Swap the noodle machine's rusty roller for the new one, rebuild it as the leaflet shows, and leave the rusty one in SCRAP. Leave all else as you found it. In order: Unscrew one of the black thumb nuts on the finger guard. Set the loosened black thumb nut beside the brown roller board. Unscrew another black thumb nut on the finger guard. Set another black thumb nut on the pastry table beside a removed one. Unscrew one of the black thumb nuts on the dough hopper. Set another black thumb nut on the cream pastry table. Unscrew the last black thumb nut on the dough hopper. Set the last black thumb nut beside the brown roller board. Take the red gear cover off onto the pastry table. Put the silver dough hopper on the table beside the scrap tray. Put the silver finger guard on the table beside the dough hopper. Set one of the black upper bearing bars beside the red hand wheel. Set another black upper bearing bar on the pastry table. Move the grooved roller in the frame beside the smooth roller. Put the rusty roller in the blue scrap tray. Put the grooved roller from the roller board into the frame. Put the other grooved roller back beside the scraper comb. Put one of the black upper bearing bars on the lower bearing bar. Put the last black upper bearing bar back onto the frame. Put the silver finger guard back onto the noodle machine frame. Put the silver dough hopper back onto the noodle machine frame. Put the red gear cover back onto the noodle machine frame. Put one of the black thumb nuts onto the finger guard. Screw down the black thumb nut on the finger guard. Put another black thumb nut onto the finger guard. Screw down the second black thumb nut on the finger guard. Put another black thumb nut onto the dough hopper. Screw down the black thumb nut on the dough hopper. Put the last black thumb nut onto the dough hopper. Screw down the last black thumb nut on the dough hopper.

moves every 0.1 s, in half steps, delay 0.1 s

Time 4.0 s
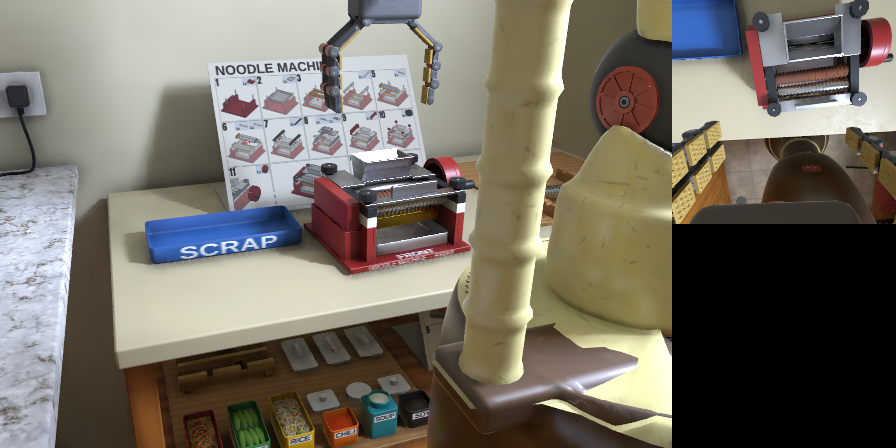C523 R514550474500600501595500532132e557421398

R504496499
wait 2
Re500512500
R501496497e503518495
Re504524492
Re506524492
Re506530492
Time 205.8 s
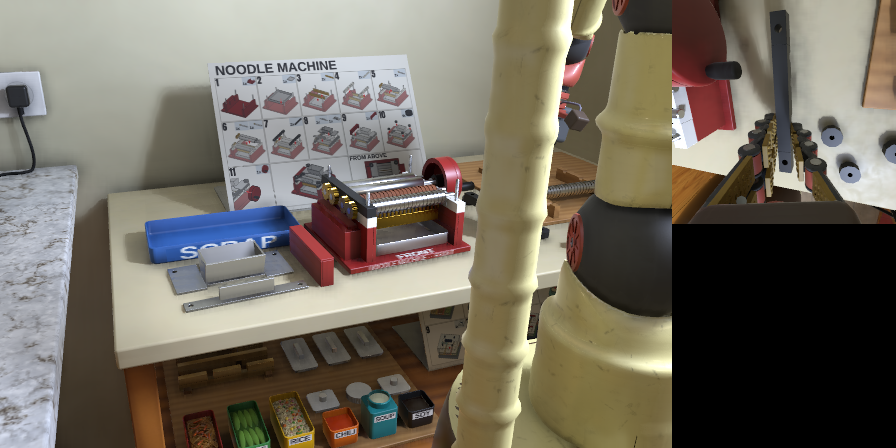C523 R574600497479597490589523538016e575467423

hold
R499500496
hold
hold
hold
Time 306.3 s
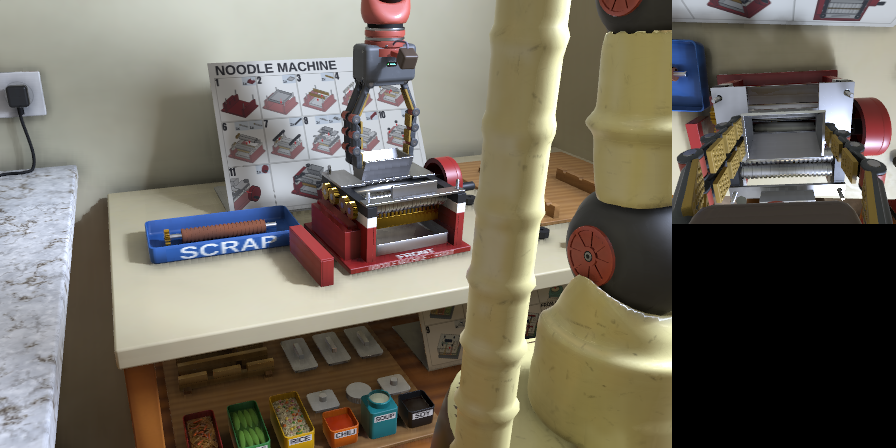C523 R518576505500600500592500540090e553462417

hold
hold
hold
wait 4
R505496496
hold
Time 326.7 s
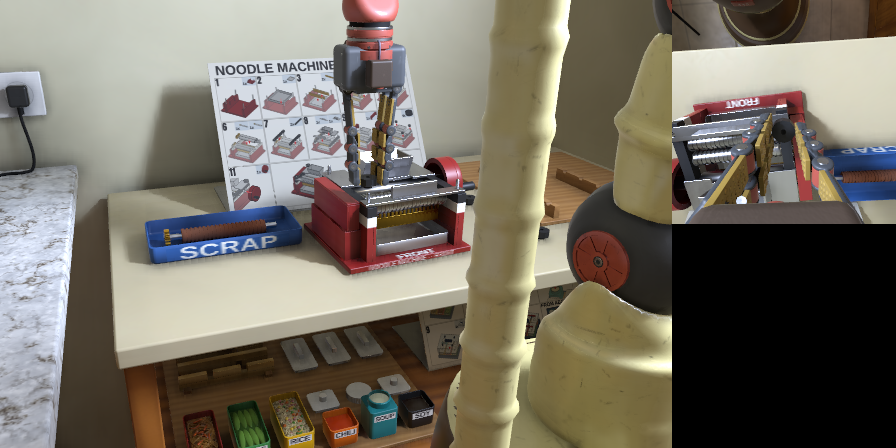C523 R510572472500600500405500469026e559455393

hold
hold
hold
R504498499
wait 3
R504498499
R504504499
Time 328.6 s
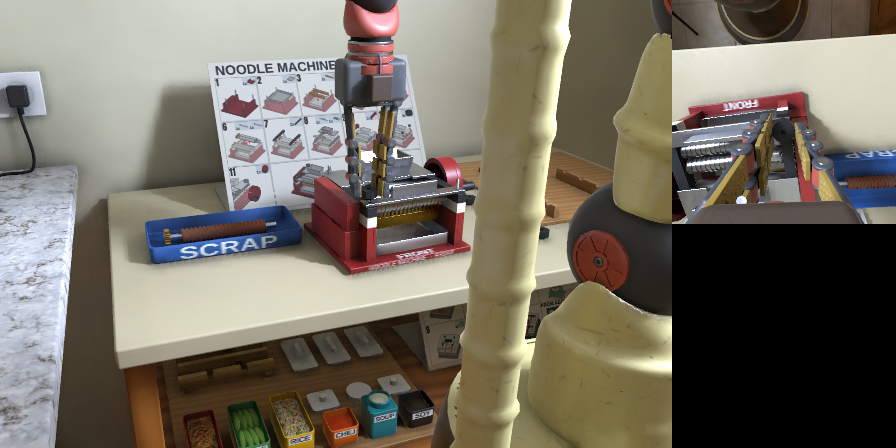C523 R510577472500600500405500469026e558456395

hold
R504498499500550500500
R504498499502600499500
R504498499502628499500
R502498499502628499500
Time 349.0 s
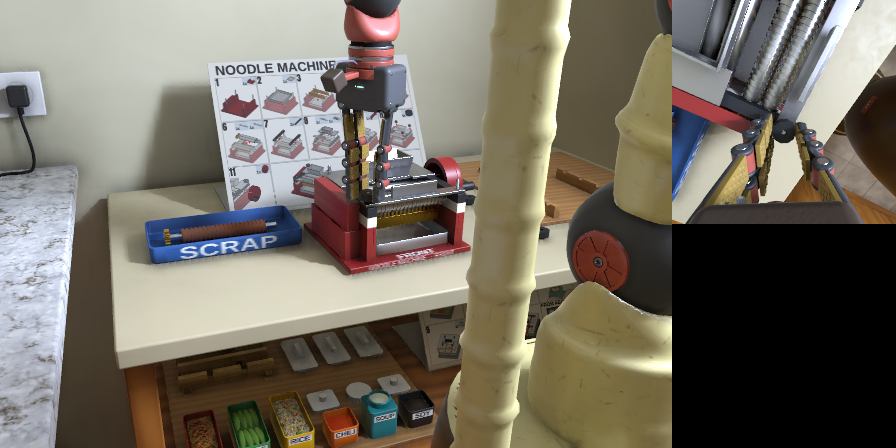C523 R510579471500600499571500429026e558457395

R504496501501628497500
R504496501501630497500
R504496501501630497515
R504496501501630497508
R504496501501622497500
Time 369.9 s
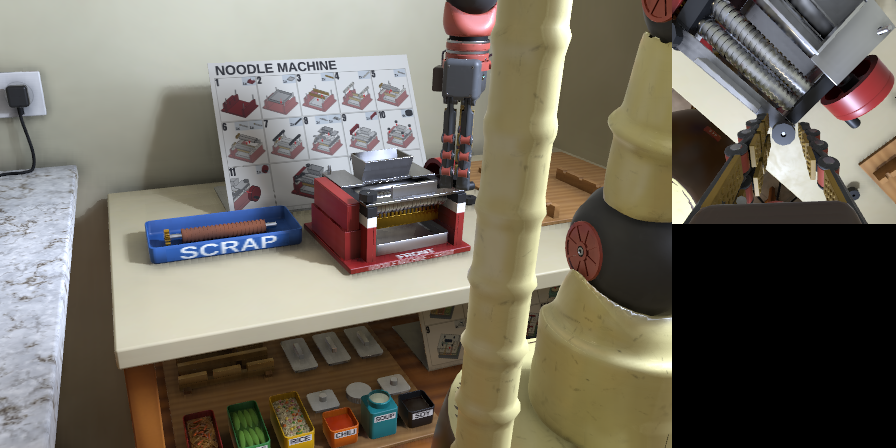C523 R547578488500600500526500597034e564457398

R501496497500372500500
R502498499500370500500
R502498499501370502500
R502498499499370503487
R501496497501370502500
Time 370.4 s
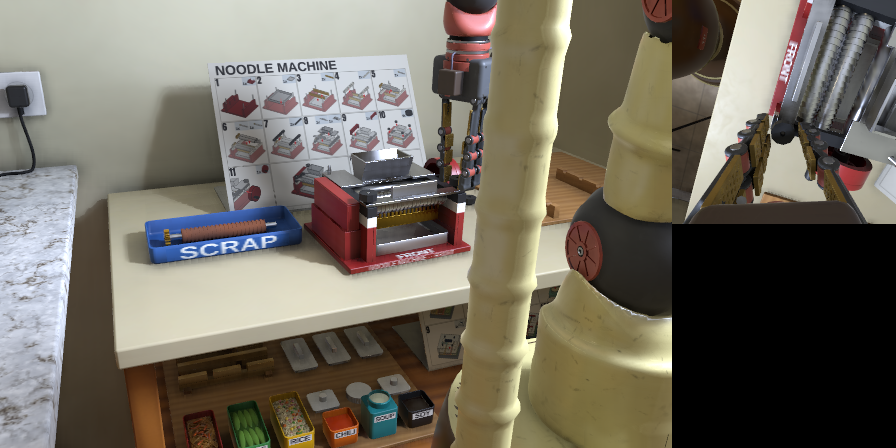C523 R547578488500600500425500566034e564457398

R502496499501378502500
R501496497500420500500
hold
R500498500500494500500
hold
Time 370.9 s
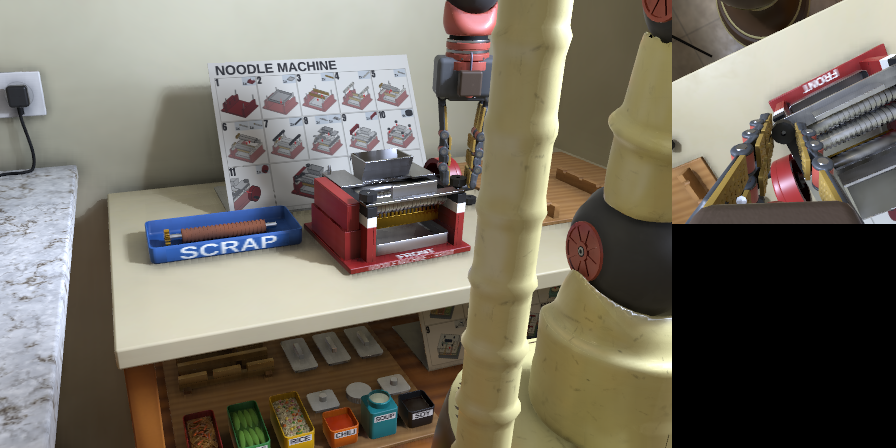C523 R547578487500600500400500502026e564457399

hold
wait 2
R502498499500552500500
R502498499502600499500
R502498499502628499500
R502498499501630497500
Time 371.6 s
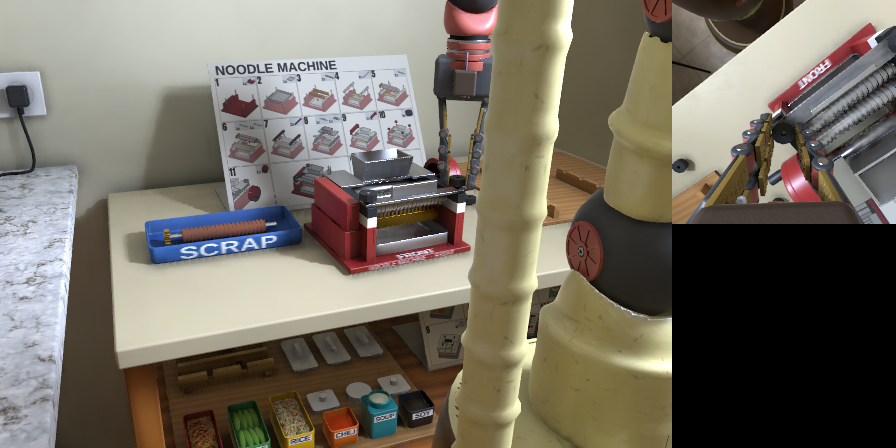C523 R547578488500600500406500533026e564457399

R500498500499632498500
R499498498499630498500
R499498498500630500500
R499498498500630500500
R499498498500630500500
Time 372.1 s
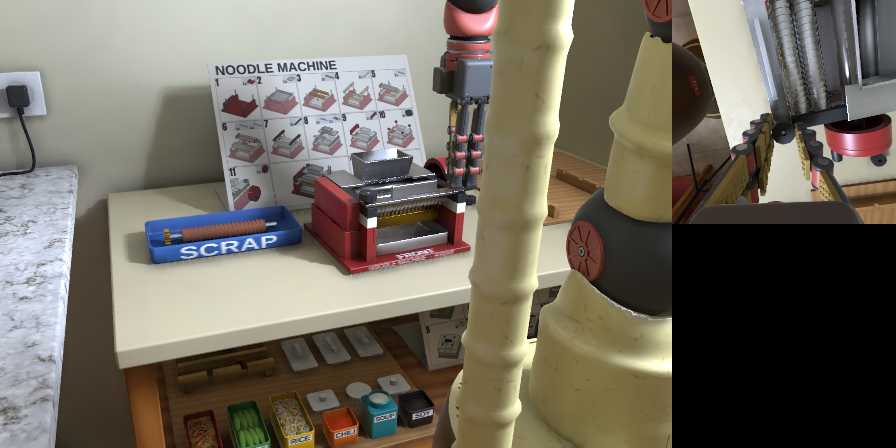C523 R547578488500600500489500599026e564457398

R499498498499630498500
R499498498499630498500
R499498498500630500500
R499498498502630499500
R499498498502630499500
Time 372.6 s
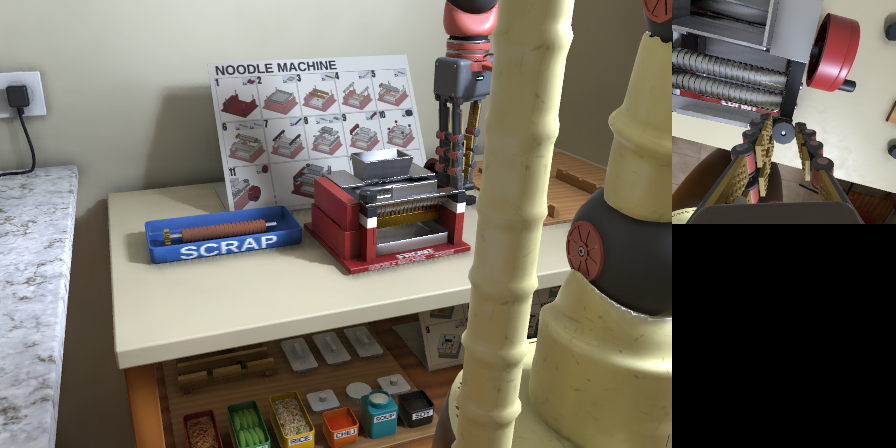C523 R547578488500600500585500553026e564457399

R499498498499630498500
R498498501499630498500
R498498501499630498500
R498498501501630497500
R500498500501630497500
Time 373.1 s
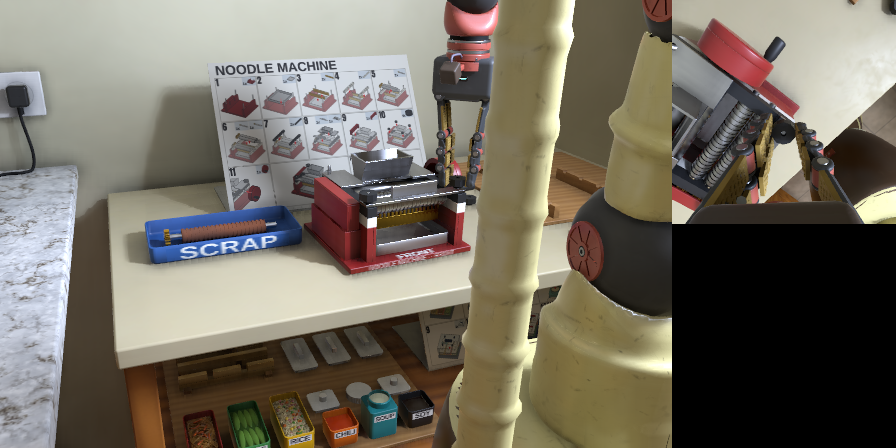C523 R547578487500600499578499438026e564457399

R500498500501630497500
R500498500502630499500
R500498500502630499500
R500498500502630499500
R500498500501630497515
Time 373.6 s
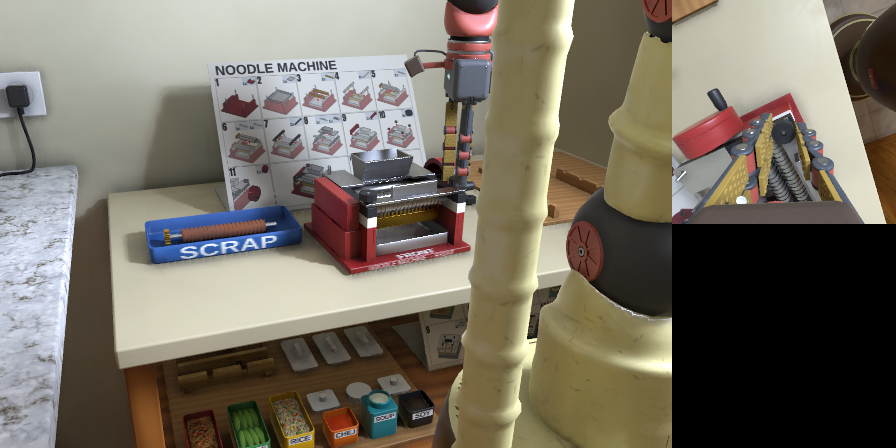C523 R547578487500600499489499401026e564457399

R500498500499630498508
R500498500501620497500
R500498500502580499500
R501496497502526499500
R503496497501456502500
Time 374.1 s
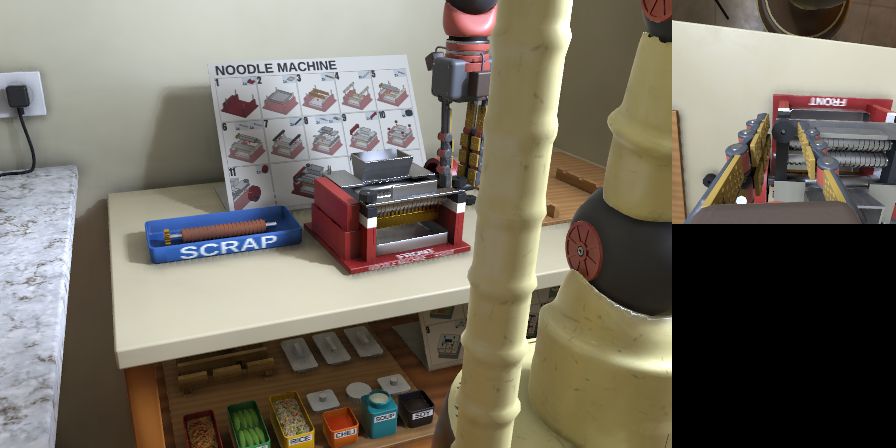C523 R547579488500600500410500456034e564457399

R501496497501404502500
R502498499501376502500
R502498499500370500500
R501498497500370500500
R501496497501370502500
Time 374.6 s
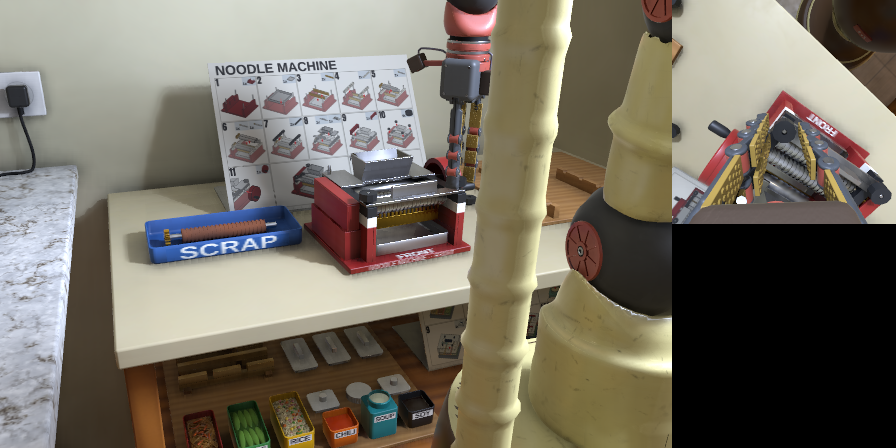C523 R547578488500600500463500407034e564457399

R501496497499370503500
R504496499499370503500
R502498499500370500500
R502498499501370502500
R501498497501370502500
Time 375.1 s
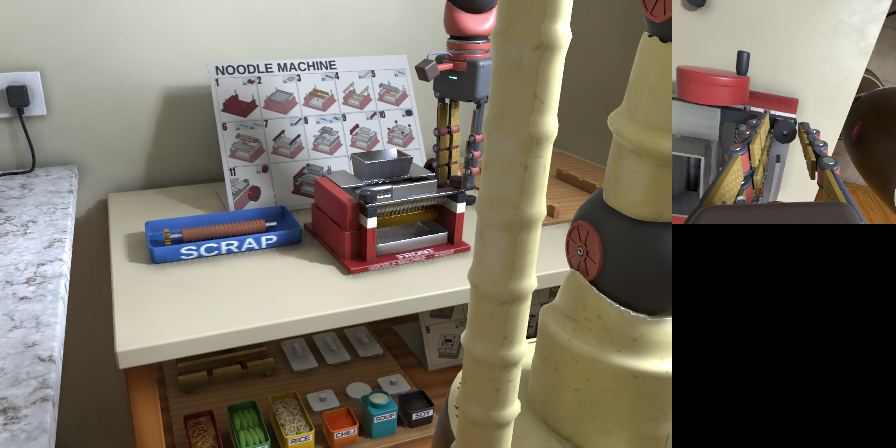C523 R547578488500600500568500427034e564457399

R501498497501372502500
R501498497500372500500
R502496499500370500500
R502496499501370502500
R502498499501370502500
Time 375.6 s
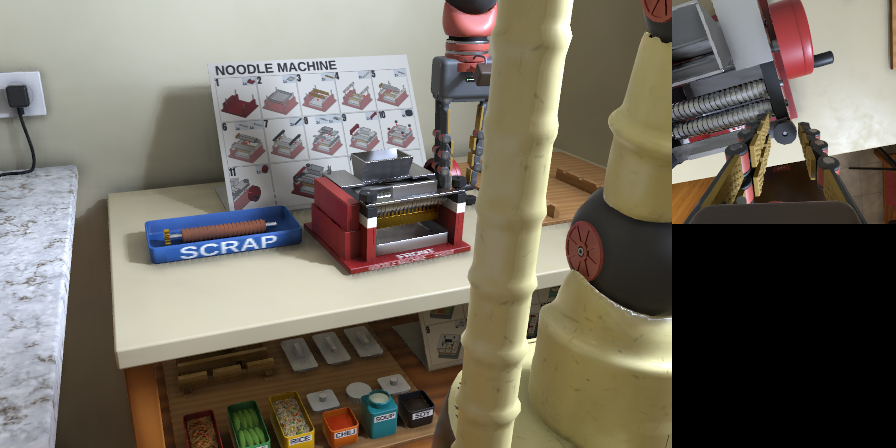C523 R547578488501600500592499540034e564457399

R501498497501370502500
R501498497500370500500
R502496499500372500500
R502496499501370502500
R502496499499370503500
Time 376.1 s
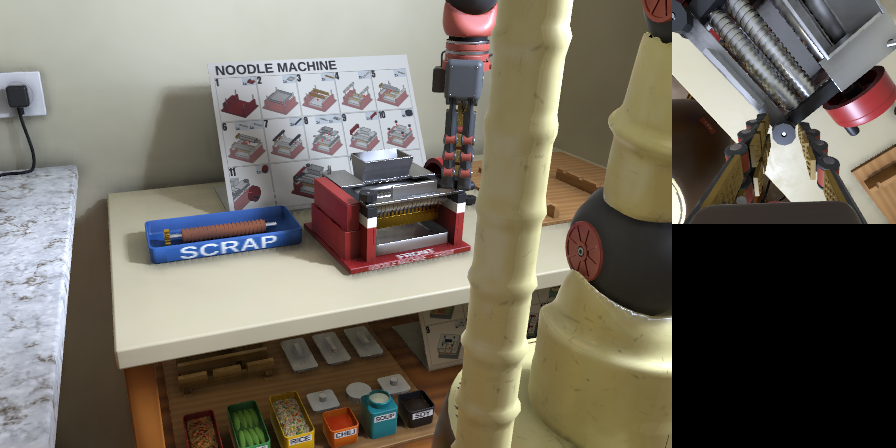C523 R547578488501600500516500599034e564457399

R503498497501370502500
R501498497501372502500
R501498497501370502487
R502496499501370502500
R502498499501378502500
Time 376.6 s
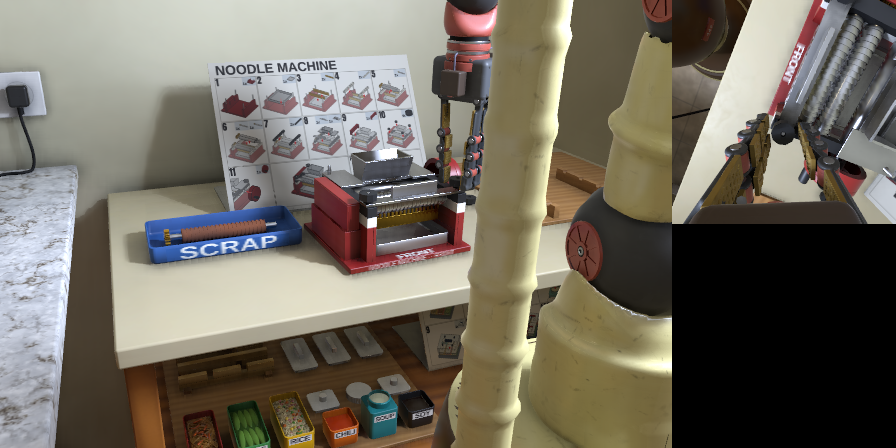C523 R547578487500600500418500557034e564457399

R501498497500420500500
hold
R501496497
hold
hold
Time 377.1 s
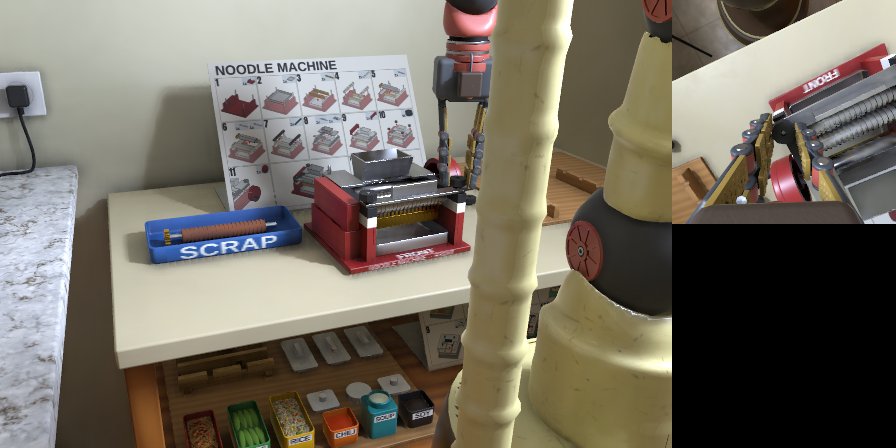C523 R547579488500600500400500502026e564457399

hold
hold
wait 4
R501496497500548500500
R501496497500598500500
R501496497500628500500
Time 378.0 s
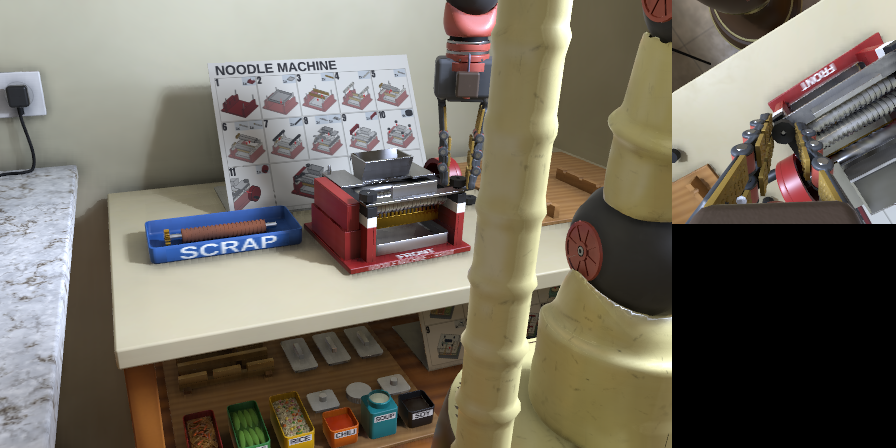C523 R547579488500600500403500523026e564457399

R501496497499630498500
R501496497499630498500
R501496497499630498500
R501496497499630498500
R501496497499630498500
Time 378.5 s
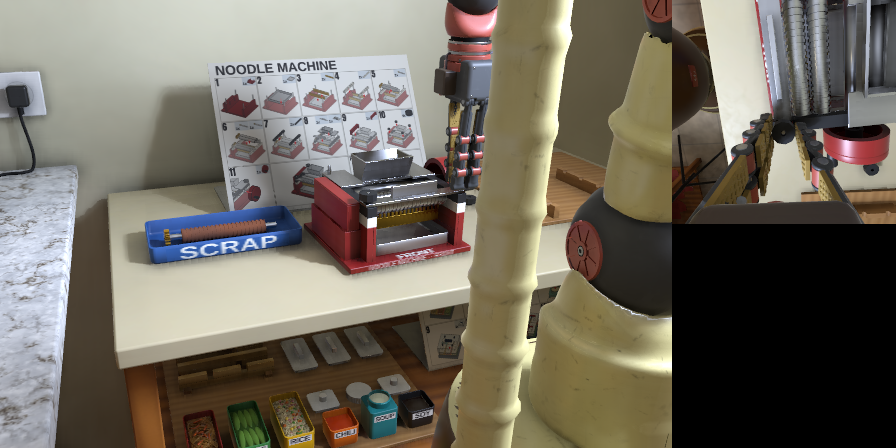C523 R547579488500600500478500598026e564457398

R499496498499630498500
R499496498500630500500
R499496498500630500500
R499496498500630500500
R500496500500630500500
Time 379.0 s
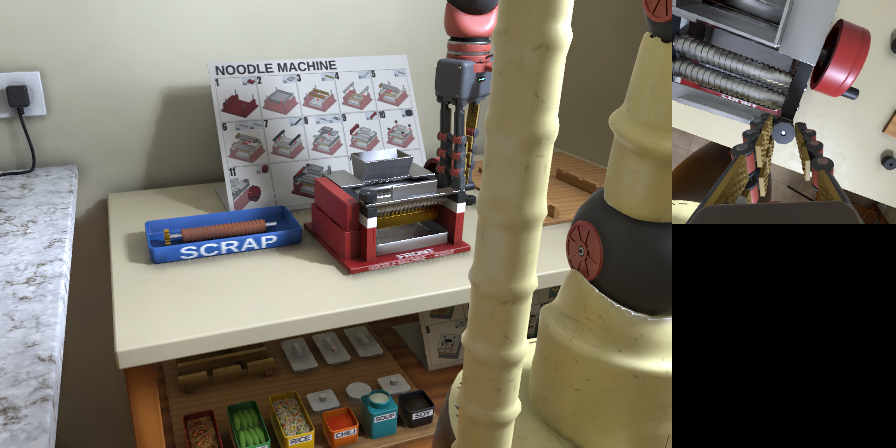C523 R547579487500600500578500562026e564457398

R500496500499630498500
R500496500499630498500
R500496500501630497500
R500496500501630497500
R500496500501630497500
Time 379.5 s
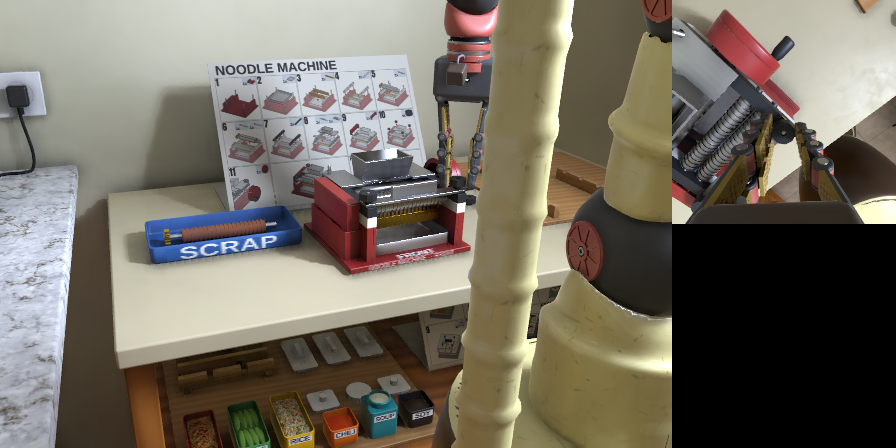C523 R547579487500600499590500456026e564457399

R500496500501630497500
R500496500501630497500
R502496499499628498500
R502496499500628500500
R502496499500630500500
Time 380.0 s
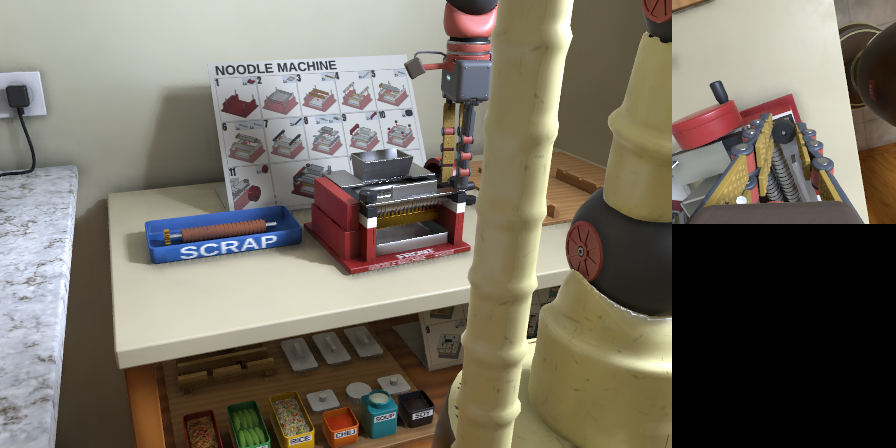C523 R547579487500600499500499400026e564457399

R502496499499630498514
R502496499499630498508
R502496499499622498500
R502496499501580497500
R501496497501526497500
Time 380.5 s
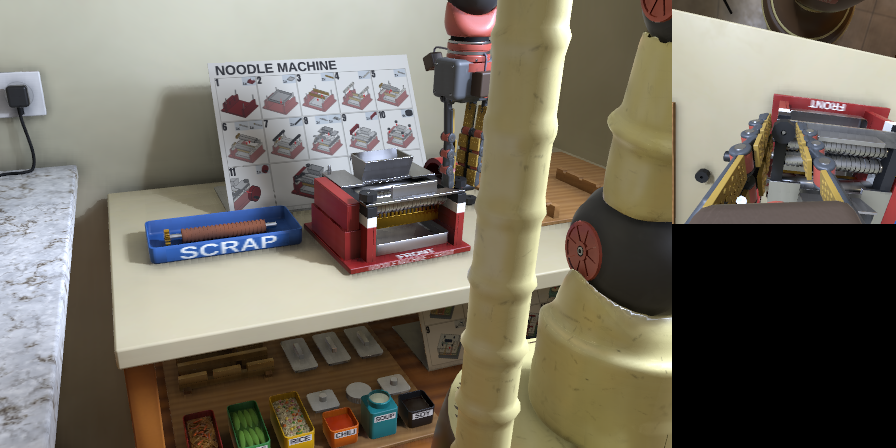C523 R547578488500600500410500456034e564457399

R501498497500456500500
R501498497499404503500
R502498499499376503500
R502496499501370502500
R501496497501370502500
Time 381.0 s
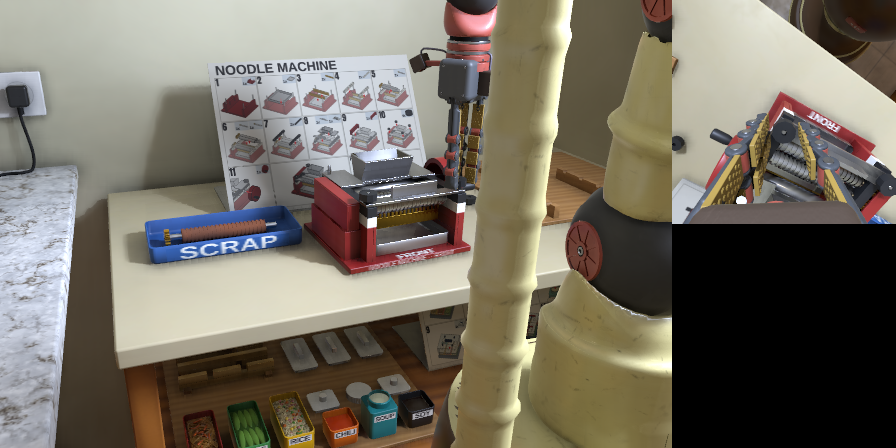C523 R547579488500600499453499412034e564457399

R501498497501370502500
R501498497501370502500
R502498499501370502500
R504496499501370502500
R504498499500370500500
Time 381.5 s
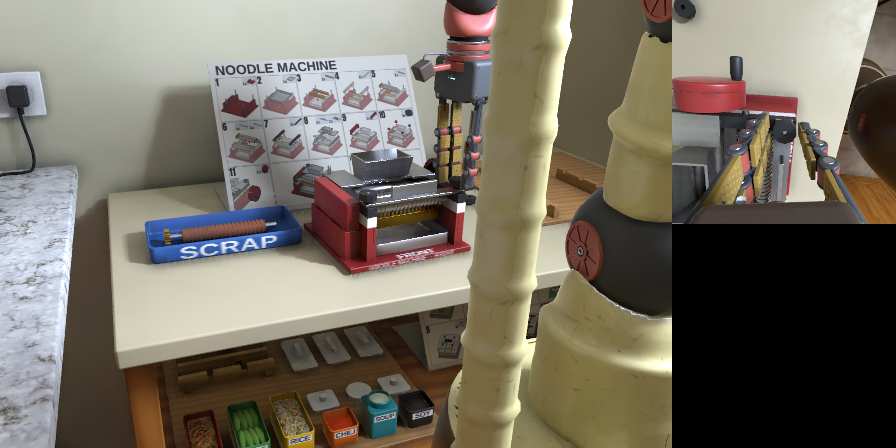C523 R547579488500600500559500419034e564457399

R501498497500372500500
R501498497500372500500
R501496497499370503500
R502496499499370503500
R502496499501370502500
